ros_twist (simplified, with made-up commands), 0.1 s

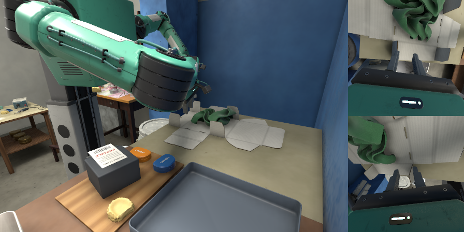R 385 129 117, -10 37 -92, -28 -90 -33, 34. L 352 378 106, 27 -42 -86, -29 -89 34, 34. Base. Camera 579 -649 396, -30 88 -37, 95 31 -3

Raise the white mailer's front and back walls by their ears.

right_twist: {linear: {x: 0.109, y: -0.057, z: 0.006}, angular: {x: -0.17, y: 0.27, z: 0.02}}
right_gripper: {position: 0.034}
left_twist: {linear: {x: -0.009, y: 0.028, z: -0.001}, angular: {x: 0.09, y: -0.48, z: 0.16}}
left_gripper: {position: 0.034}
cmd_vel: {linear: {x: 0.000, y: 0.000}, angular: {z: 0.00}}
